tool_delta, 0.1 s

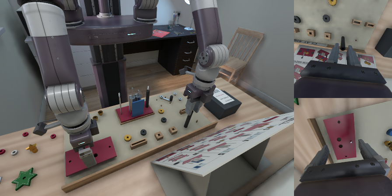R -172 431 232, 0 100 0, -43 0 90, 94. L 201 380 382, 0 100 0, 90 0 43, 28. Base. Camera 497, 3 65 76, 100 -5 0

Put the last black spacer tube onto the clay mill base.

R500500500 L500500515500500500500
